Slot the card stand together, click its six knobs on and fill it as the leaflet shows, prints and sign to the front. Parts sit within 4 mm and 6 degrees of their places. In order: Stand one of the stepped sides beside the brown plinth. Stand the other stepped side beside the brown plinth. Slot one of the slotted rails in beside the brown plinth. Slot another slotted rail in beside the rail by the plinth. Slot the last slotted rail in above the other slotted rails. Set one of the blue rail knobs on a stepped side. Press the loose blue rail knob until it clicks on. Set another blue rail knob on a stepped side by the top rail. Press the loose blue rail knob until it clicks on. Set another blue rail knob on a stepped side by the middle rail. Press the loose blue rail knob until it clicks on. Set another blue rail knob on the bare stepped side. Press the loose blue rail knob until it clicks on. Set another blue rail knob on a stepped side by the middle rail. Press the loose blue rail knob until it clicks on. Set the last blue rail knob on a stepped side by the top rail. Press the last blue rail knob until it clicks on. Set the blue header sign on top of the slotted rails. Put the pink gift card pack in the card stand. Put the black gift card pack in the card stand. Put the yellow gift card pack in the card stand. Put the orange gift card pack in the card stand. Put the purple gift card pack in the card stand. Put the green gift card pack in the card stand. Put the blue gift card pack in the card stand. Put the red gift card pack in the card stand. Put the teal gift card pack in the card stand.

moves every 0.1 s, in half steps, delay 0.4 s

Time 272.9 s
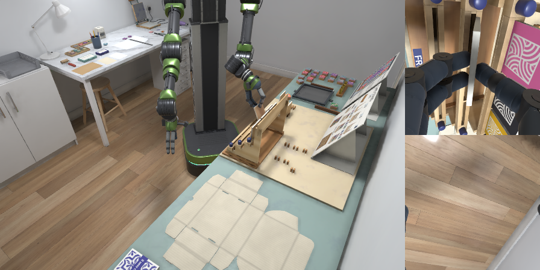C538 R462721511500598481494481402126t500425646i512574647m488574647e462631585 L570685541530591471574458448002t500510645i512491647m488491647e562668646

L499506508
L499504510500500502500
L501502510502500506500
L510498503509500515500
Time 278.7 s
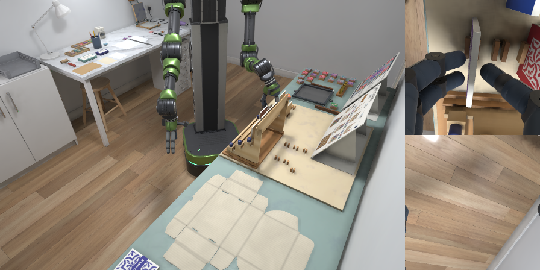C538 R462721511500598481494481402126t500425646i512574647m488574647e462631585 L593709573500600499581500442014t500517646i512485646m488485647e574675667

Lt500499500i500506500m500501500
Lt500497499i500502499m500503498
Lt500494497i500504498m500506497
Lt500490495i500505496m500508496
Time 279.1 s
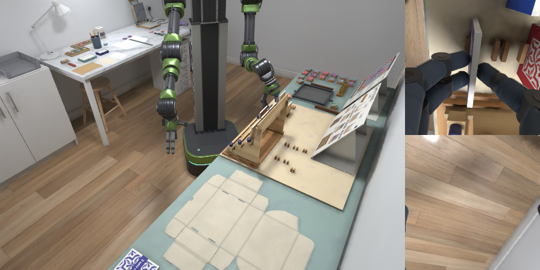C538 R462721511500598481494481402126t500425646i512574647m488574647e462631585 L593709573500600499581500442004t500511646i512490647m488491648e574675667

Li500506497
Lm500508497
Li500507497
hold
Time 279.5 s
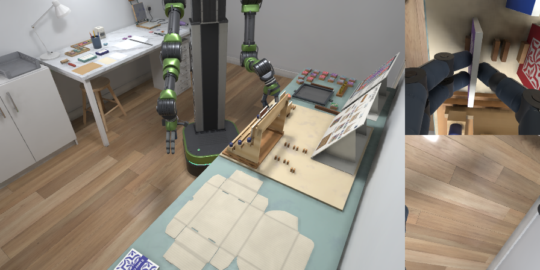C538 R462721511500598481494481402126t500425646i512574647m488574647e462631585 L593709573500600499581500442002t500511646i512492647m488492647e574675667

L500496502
L500490502
L500468502
L500440500
L494404498
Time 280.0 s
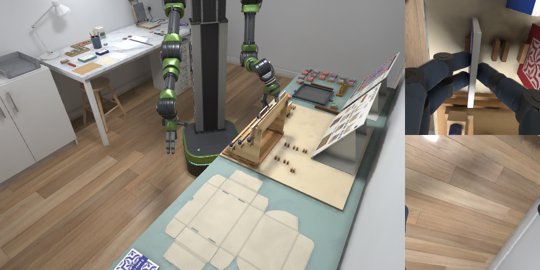C538 R462721511500598481494481402126t500425646i512574647m488574647e462631585 L593709573500600499581500442001t500510645i512491647m488492647e574675667

L486380495498500498500
L463372487496500494500
L442378477493500491500
L415396461489500489500
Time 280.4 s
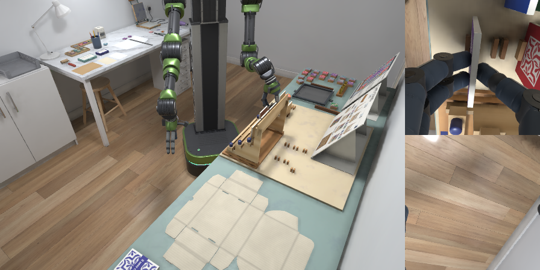C538 R462721511500598481494481402126t500425646i512574647m488574647e462631585 L593706573500600499581500442001t500510645i512492646m488492647e574675666

L400412448487500485500
L392424434483500483500
L395430422482500481500
L407430411482500481500
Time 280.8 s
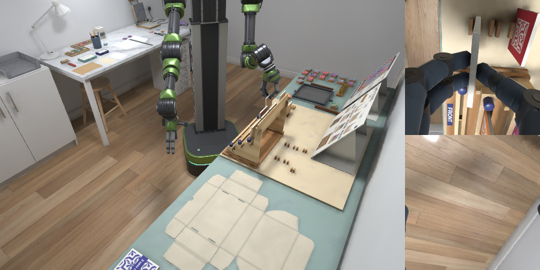C538 R462721511500598481494481402126t500425646i512574647m488574647e462631585 L589687571502600497581496442001t500510645i512491646m488492647e573673659

L418430400480500481500
L433430391480500481500
L445434384480502481500
L460448379482502481500
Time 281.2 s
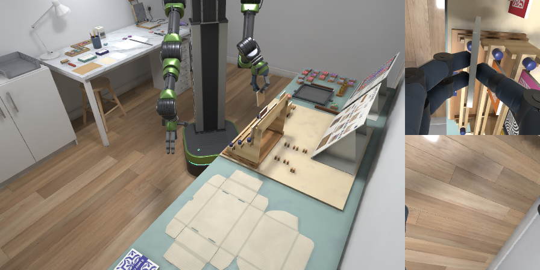C538 R462721511500598481494481402126t500425646i512574647m488574647e462631585 L573674561511599489581484443001t500510645i512491646m488492647e566669648

L472472380483502483500
L482526401485502487500
L490576429489502491500
L497610460
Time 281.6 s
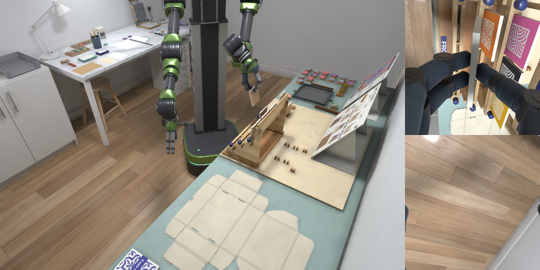C538 R462721511500598481494481402126t500425646i512574647m488574647e462631585 L562664544522596480578471445001t500510645i512491646m488492647e557662635

L500620480
L504608494496500498500
L504586498
L502554502
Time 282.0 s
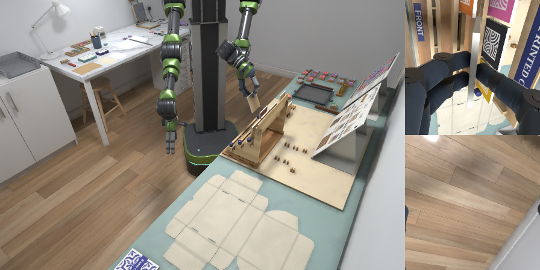C538 R462721511500598481494481402126t500425646i512574647m488574647e462631585 L558664527529592473575460447001t500510645i512491646m488492647e553655627

hold
hold
L502502504
hold
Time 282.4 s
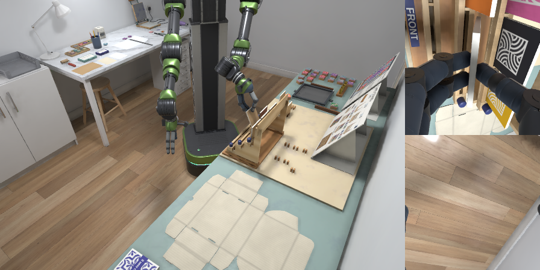C538 R462721511500598481494481402126t500425646i512574647m488574647e462631585 L558681523531591471574458448001t500510645i512491646m488492647e554657629

hold
L502504502500502502500
L504510504500504504500
L504512504
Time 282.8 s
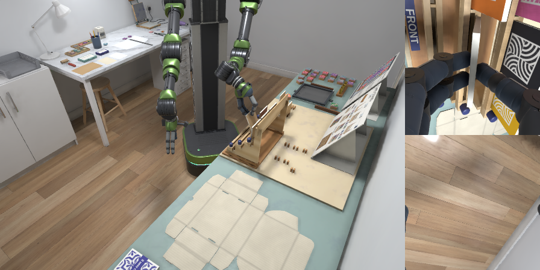C538 R462721511500598481494481402126t500425646i512574647m488574647e462631585 L558685524531591471574458448001t500510645i512491646m488492647e554658630

L502510506
L499506508t500492497m500509496
L499504510
L499504510
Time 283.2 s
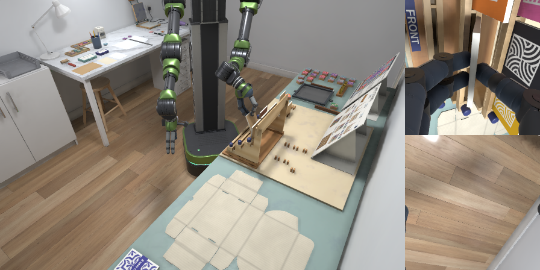C538 R462721511500598481494481402126t500425646i512574647m488574647e462631585 L558686524529591470574459447001t500510645i512491646m488492647e555658631

L503502510502500504500
L510498503509500513500
L520496494516502523500
L525494486520502526500
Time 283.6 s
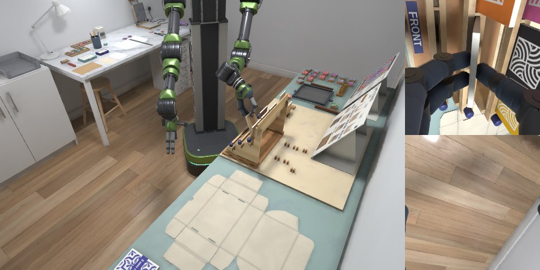C538 R462721511500598481494481402126t500425646i512574647m488574647e462631585 L558687524528591470574459447001t500510645i512491646m488492647e555659632

L527496482520500524500
L526500480515498511500
L522504478508498497500
L517510481503498486500
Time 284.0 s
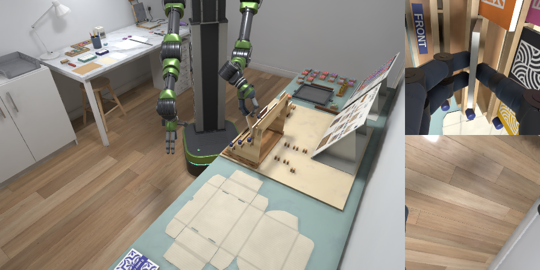C538 R462721511500598481494481402126t500425646i512574647m488574647e462631585 L559687524522594475576467444001t500510645i512492646m488492647e556659631

L513512483497500482500
L507508489
L504504496495500490500
hold
